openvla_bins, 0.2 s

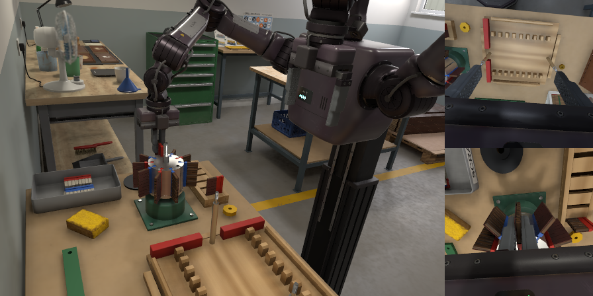R -189 0 978, -9 90 43, 88 -13 45, 7. L 166 -75 628, -9 90 43, 46 42 -79, 110. Base. Camera 609, 9 -90 -43

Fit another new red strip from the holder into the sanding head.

126 144 136 128 128 128 0 128 128 128 128 128 128 255 128 128 128
